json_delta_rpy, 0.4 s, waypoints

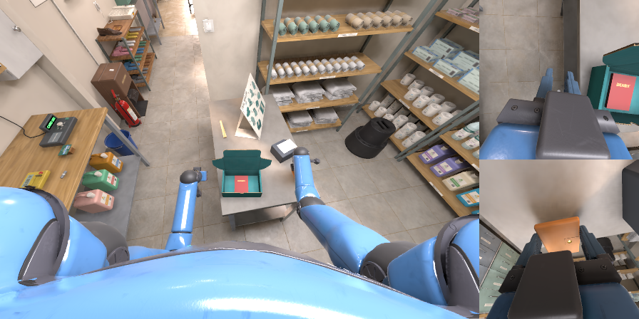R 582 -329 60, 6 -25 -97, 98 20 1, 77. L 508 245 114, 53 3 -85, 6 -100 0, 26. Base. Camera 100 4 929, 54 3 -84, 6 -100 0

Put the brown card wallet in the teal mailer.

{"right": {"position": {"x": -50.7, "y": 134.1, "z": 33.7}, "rotation": {"roll": 0.0, "pitch": 0.2, "yaw": -0.1}, "grip": 0.72}, "left": {"position": {"x": -0.1, "y": 0.0, "z": 0.0}}, "base": {"forward": -0.1, "left": 0.0, "turn_left": 0.0}}
